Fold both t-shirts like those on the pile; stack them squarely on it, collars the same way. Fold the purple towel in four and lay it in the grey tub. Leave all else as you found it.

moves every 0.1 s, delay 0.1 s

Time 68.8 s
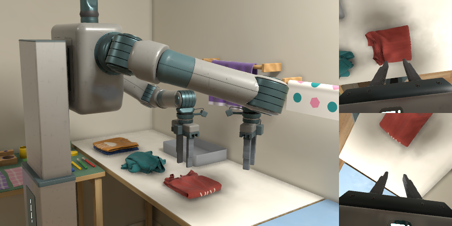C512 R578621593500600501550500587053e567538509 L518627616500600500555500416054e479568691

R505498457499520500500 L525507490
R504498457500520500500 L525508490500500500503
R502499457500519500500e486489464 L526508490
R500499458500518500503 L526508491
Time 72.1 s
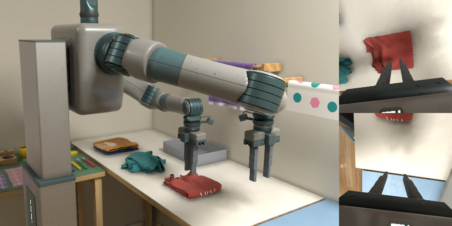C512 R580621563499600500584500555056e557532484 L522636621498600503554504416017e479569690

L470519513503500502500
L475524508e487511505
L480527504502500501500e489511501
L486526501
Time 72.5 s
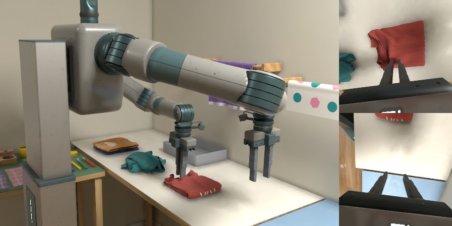C512 R580621563499600500584500555056e557532484 L513643625496600506554507416017e473573694

L491522499501500500497
hold
L498505500
L499501500
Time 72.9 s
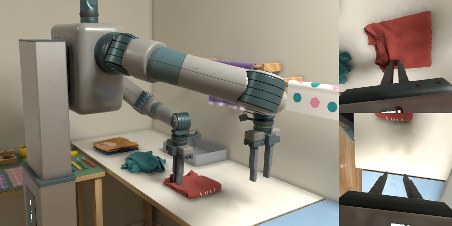C512 R580621563499600500584500555056e557532484 L510650625496600508554509416014e470576693

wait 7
L498500500
hold
hold
hold
hold
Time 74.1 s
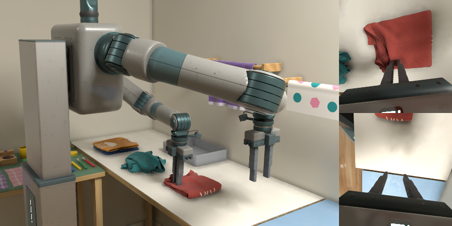C512 R580621563499600500584500555056e557532484 L510651625496600508554509416014e470577693

L498499503500500500512
L496499505500500500523
L495499507
L494499507499500500511
L494498507
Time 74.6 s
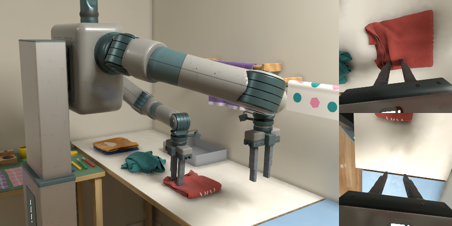C512 R580621563499600500584500555056e557532484 L509651626496600508554509416037e469576694

L494498507500500500511
L495498507
L495499507500500500511
L495499507
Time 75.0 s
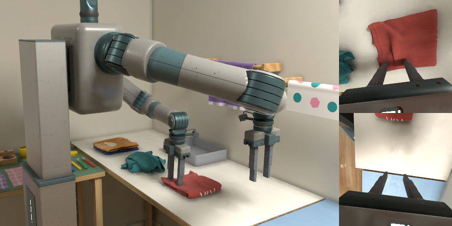C512 R580621563499600500584500555056e557532484 L508650629496600507554508416059e467576697

L494499507500500500512
L494498507
L494498507500500500511
L495499507
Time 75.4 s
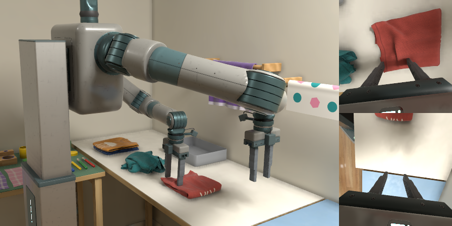C512 R580621563499600500584500555056e557532484 L506650631496600507554508416082e466576699

L495499506
L496499504
hold
hold
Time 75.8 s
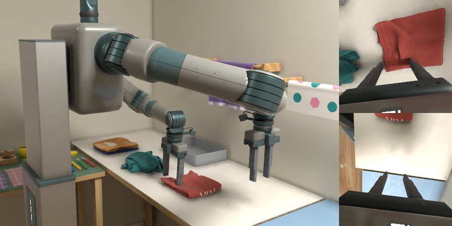C512 R580621563499600500584500555056e557532484 L505650633496600507554508416093e464576701

hold
L499493500500500500496
L500486500501499500482
L505478497
L510475494502499501490
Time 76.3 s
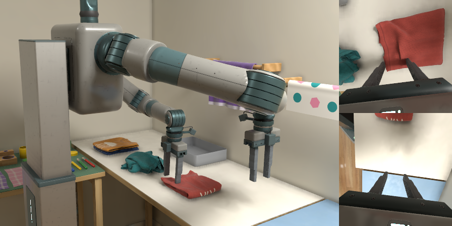C512 R580621563499600500584500555056e557532484 L505648633496600507554508417075e464575701

L517479487502500502500e526488484
L523487483503500502493
L526493479
L527496478502500501493
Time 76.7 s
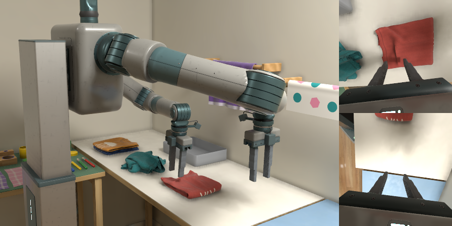C512 R580621563499600500584500555056e557532484 L510641630494599509555511417058e472572697

L527496477502500501500
L528497477502500501493
L528497477502500501500
L528498477502500501492
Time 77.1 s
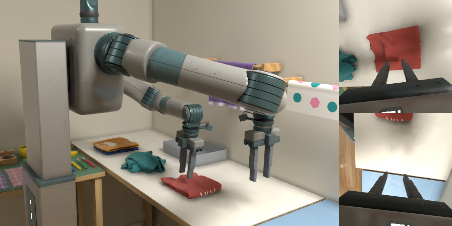C512 R580621563499600500584500555056e557532484 L520640622492599512555515417044e480570685

L528499478
L528500479502500501500e521490464
L527506481503500501500
L524513483504501501500
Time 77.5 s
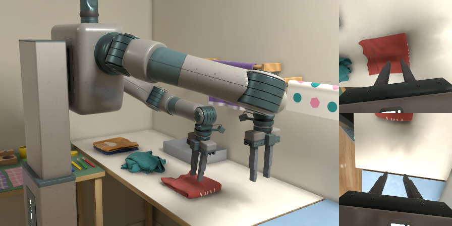C512 R580621563499600500584500555056e557532484 L530640614490598514554518418036e488568673

L517523488504501501500
L510528493
L504528498
L501522500500500499500
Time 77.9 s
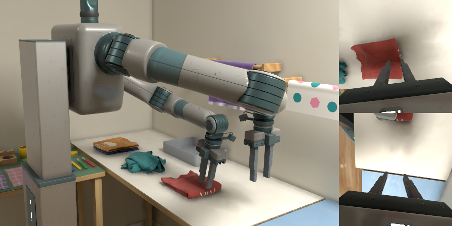C512 R580621563499600500584500555056e557532484 L537647609487597519553523419036e492568661

L499513501
hold
hold
hold
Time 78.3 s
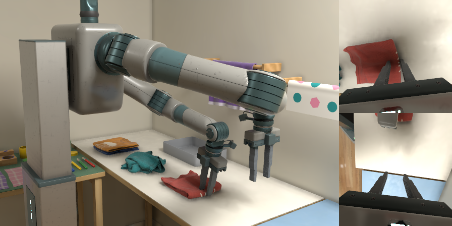C512 R580621563500600500584500555056e557532484 L538653609488597519554523419036e491570658

hold
L499500500
hold
L498501501
L498501501
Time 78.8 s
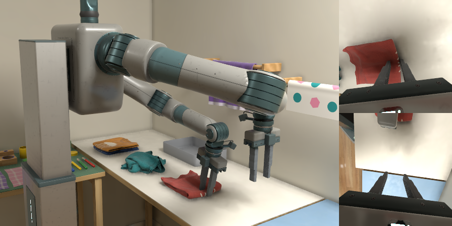C512 R580621563499600500584500555056e557532484 L538653609488597519554522419036e490570658

L498502501
hold
hold
hold
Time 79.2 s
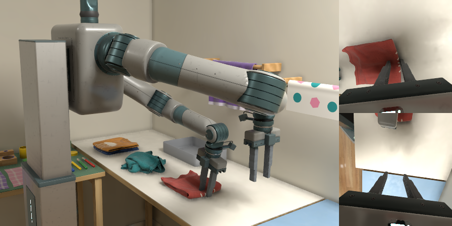C512 R580621563499600500584500555056e557532484 L538654609488597519553522419036e490571658

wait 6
L499500501
hold
L498501501500500500494
L498500501
L497500502500500500490
L497499503
L497500503500500500495
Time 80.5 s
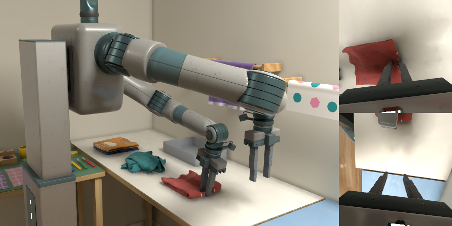C512 R580621563499600500584500555056e557532484 L538654609488597519553523419025e490571659

L497500503
L497501503500500500494
L497501503
L497501504500500500495
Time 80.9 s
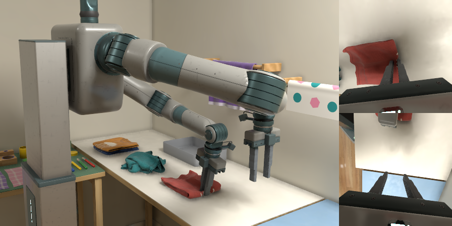C512 R580621563499600500584500555056e557532484 L537654610488597519553523419016e490571659

L497500504
L497500504500500500496
L497500503
L497501503
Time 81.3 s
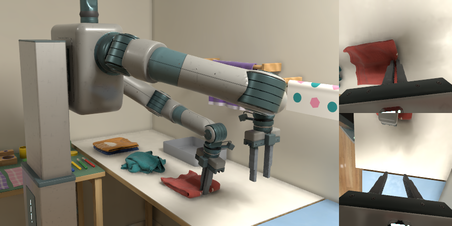C512 R580621563499600500584500555056e557532484 L537654611488597519553523418009e489571661

L497501503
L497500503
hold
hold
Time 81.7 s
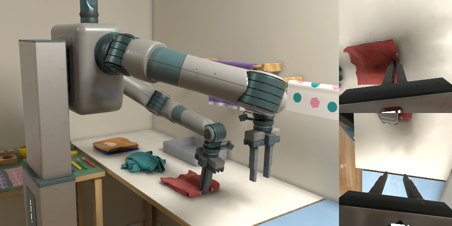C512 R580621563499600500584500555056e557532484 L536654612488597519553523418008e489571662

L498501501
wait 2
L498499501
L498498502
L498498502
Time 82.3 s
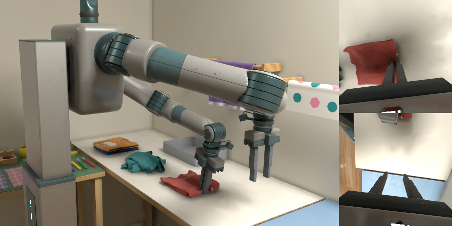C512 R580621563499600500584500555056e557532484 L536654612488597519553523418008e489571662

L498497502
L498497501
L498496500
hold
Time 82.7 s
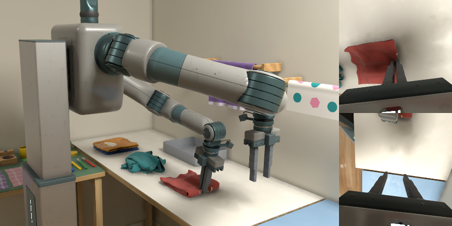C512 R580621563499600500584500555056e557532484 L536654612488597519553523418007e489571662

hold
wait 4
L499495501
L498490501
L498483502
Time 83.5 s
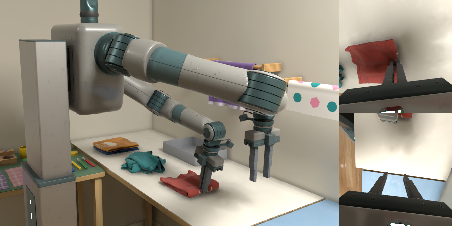C512 R580621563499600500584500555056e557532484 L536653612488597519553523418007e489571663

L497479503499499500500
L497476504
L496475505499500500500
L496475505
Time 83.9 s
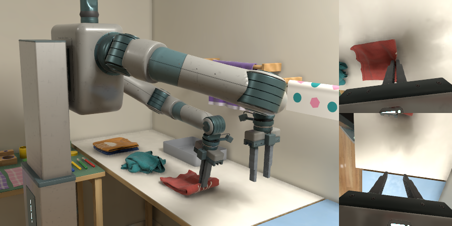C512 R580621563499600500584500555056e557532484 L535647613488598518554522419007e489569666

L495476506499500500500
L495476506499500499500
L494476507498500499500e501490515
L494476507498500499500e501488516
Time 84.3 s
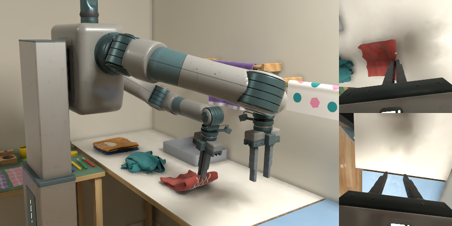C512 R580621563499600500584500555056e557532484 L534638615488598517554521418007e490567670

L493478509498500499500e503483518
L493478509e504479519
L492478511498500499500e503480520
L492478510e500484518
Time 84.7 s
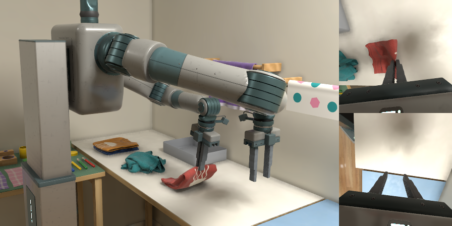C512 R580621563499600500584500555056e557532484 L532631617490598515554518418007e490561677

L491479511498500499500e500482519
L491480511498500499500e501477520
L490480512e500479520
L490480513498500499500e497485519
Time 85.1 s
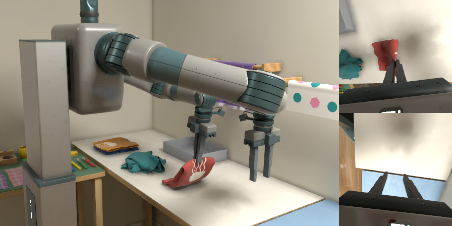C512 R580621563499600500584500555056e557532484 L530624621492599513554515417007e490555684

L490480513498500499500e494490519
L490481514497500499500
L490482514
L489483515498500499500
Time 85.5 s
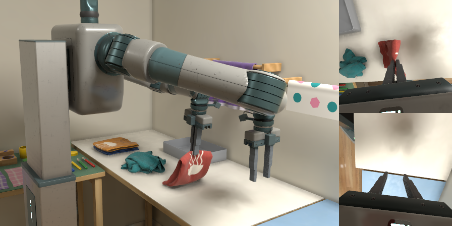C512 R580621563499600500584500555056e557532484 L527617626493599510554512417007e488550692

L489484515498500499500
L488484515498500499500
L489484515498500499500
L488484515498500499500
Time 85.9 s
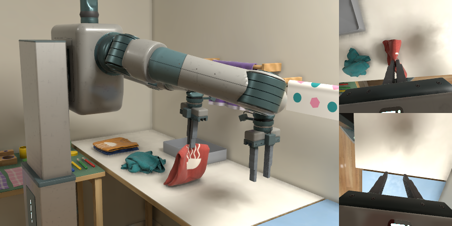C512 R580621563499600500584500555056e557532484 L524611631495600508554509417007e485548699

L489483516498500499500
L489483516498500499500
L489483515498500499500
L488484515498500499500
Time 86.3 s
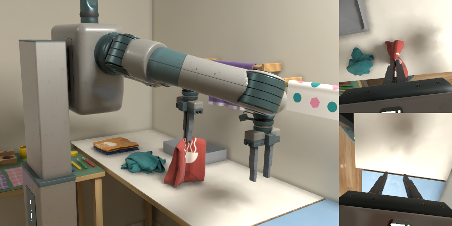C512 R580621563499600500584500555056e557532484 L520606636496600505555506416007e480545706

L489483515498500499500
L489483515498500499500
L489483515498499499500e487488518
L489483515498500499500e488482518
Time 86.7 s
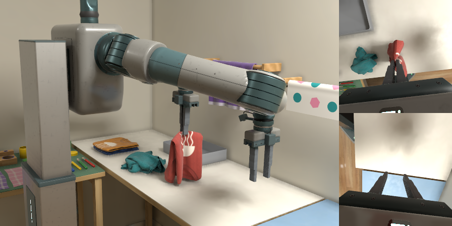C512 R580621563499600500584500555056e557532484 L517600641498600503555503416007e476543712

L489483515e488473521
L490486512499500499500e491477515
L492489510499500499500
hold
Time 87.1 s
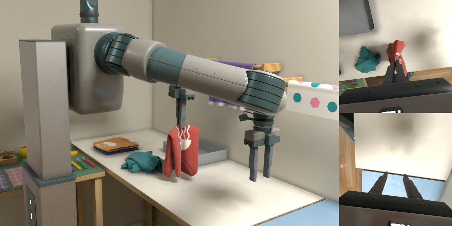C512 R580621563499600500584500555056e557532484 L514595646499600501555501416007e472535719

L497497503
hold
hold
hold
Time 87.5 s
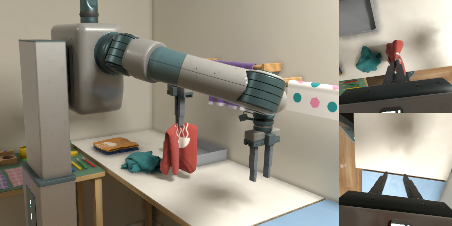C512 R580621563499600500584500555056e557532484 L513594648500600500555500416007e470534720

hold
hold
hold
hold
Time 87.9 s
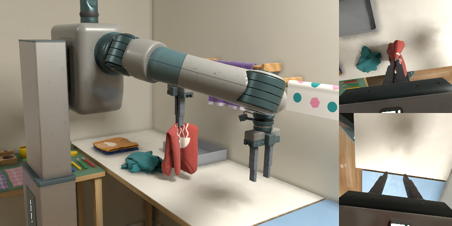C512 R580621563499600500584500555056e557532484 L513594648500600500555500416007e470534720

hold
hold
hold
hold
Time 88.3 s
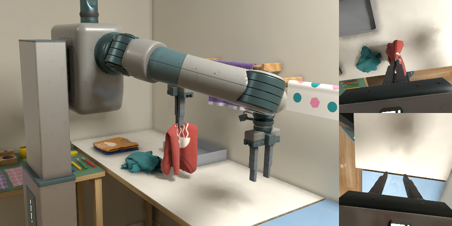C512 R580621563499600500584500555056e557532484 L513594648499600500555500416007e470534720

hold
hold
hold
hold
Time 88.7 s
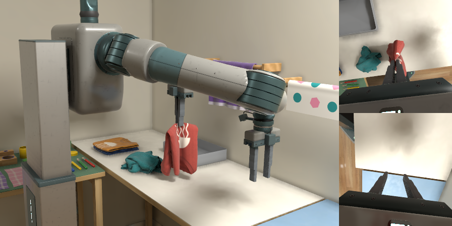C512 R580621563499600500584500555056e557532484 L513594648499600500555500416007e470534720

hold
hold
hold
hold
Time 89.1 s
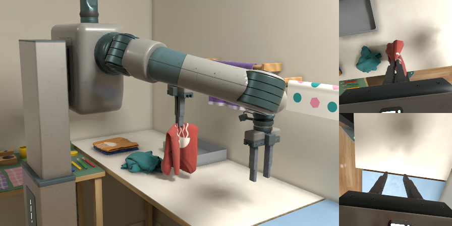C512 R580621563499600500584500555056e557532484 L513594648499600500555500416007e470534720

hold
hold
hold
hold
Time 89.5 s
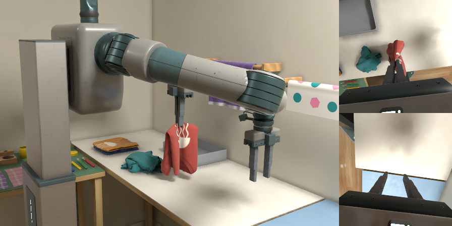C512 R580621563499600500584500555056e557532484 L513594648499600500555500416007e470534720

hold
hold
hold
hold
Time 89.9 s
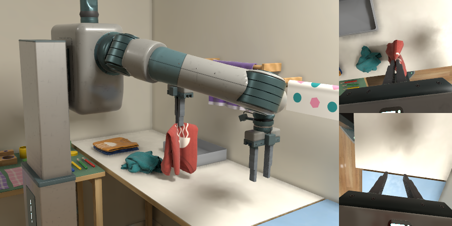C512 R580621563499600500584500555056e557532484 L513594648499600500555500416007e470534720

hold
hold
hold
hold
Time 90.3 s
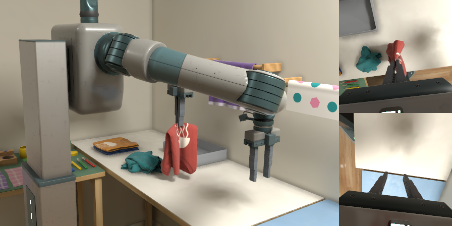C512 R580621563499600500584500555056e557532484 L513594648499600500555500416007e470534720

hold
hold
hold
hold
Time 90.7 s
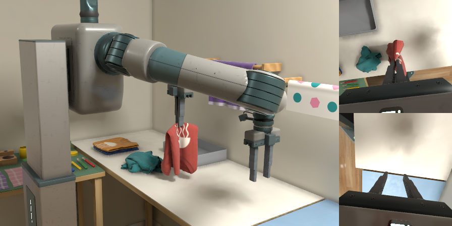C512 R580621563499600500584500555056e557532484 L513594648499600500555500416007e470534720

hold
hold
hold
hold
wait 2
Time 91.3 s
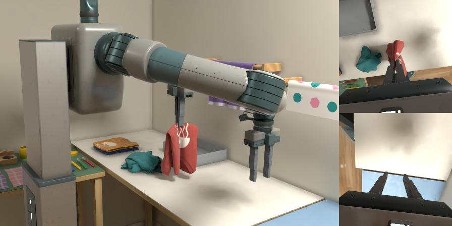C512 R580621563499600500584500555056e557532484 L513594648499600500555500416007e470534720

hold
hold
L497494506500498500500
L495489512500495500500
L493483522500492500500
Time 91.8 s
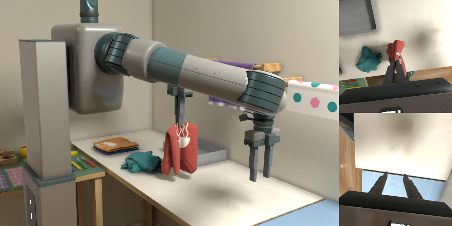C512 R580621563499600500584500555056e557532484 L512593648499600500556500417007e470534721

L491479528500490500500
L490476533500488499500
L489476534500487500500
L488477535500487500500
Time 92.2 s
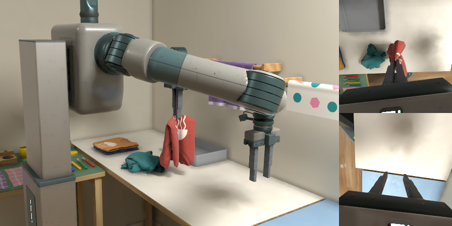C512 R580621563499600500584500555056e557532484 L510586658500600500566500424007e463530727

L488480535500487500500
L487484537500487500500
L485488538500487500500
L484492539500486500500
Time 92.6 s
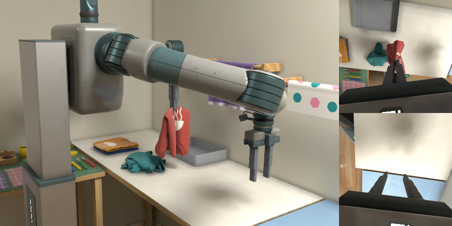C512 R580621563499600500584500555056e557532484 L506579671500600500577500436007e453525734

L484495539500486500500
L483498539500486500500
L483498539501486500500
L483498539501486500500
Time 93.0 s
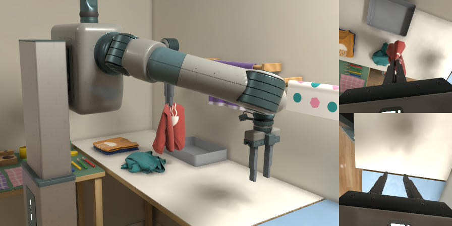C512 R580621563499600500584500555056e557532484 L501578684500600499586500450007e440524740

L483498539501486500495
L483498539500487500500e464494510
L482498539500487500500
L482498539500487500500
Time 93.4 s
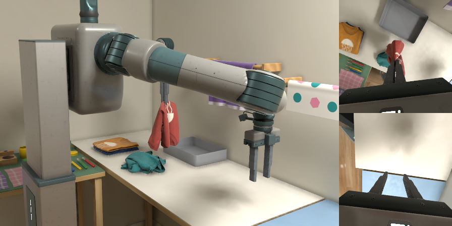C512 R580621563499600500584500555056e557532484 L495578698500600500594500465004e427523744

R499499500 L482498538501487500500
L482499538501487500500
L482499538501487500500
L481499538500486500500
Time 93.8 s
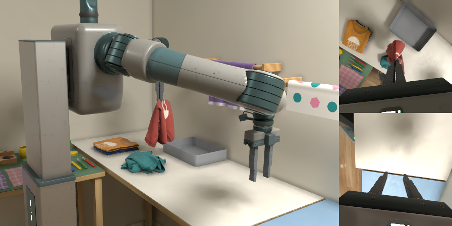C512 R580621563500600500584500555056e557532484 L490577711500600500598500480004e414522747

L481498538500487500500
L480498538500487500500
L481498538501487500500
L480499537501487500500
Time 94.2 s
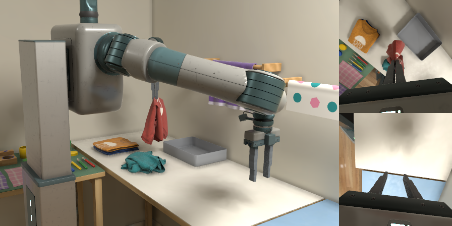C512 R580621564500600500584500555056e557532484 L483577725500600500600500496004e403521747

L480499537501487500500
L479499537500486500500
L480499536500486500500e479496498
L479500536500486500500e478496498
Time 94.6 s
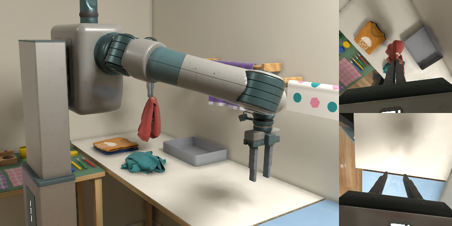C512 R580621564500600500584500555056e557532484 L476577738500600500599500512004e393520747

L479501537501487500500e481494498
L479502537501487500500
L479501536501487500500
L479502536501487500500
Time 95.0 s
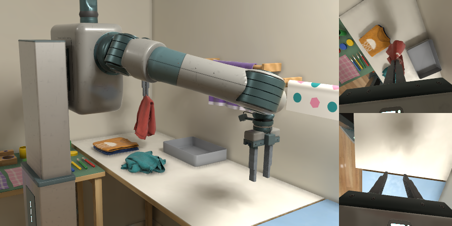C512 R580621564500600500584500555056e557532484 L470578751500600500596500528004e386519746

L479504535501487500500
L479504536500487500500
L478505536500487500500
L478505535501487500500
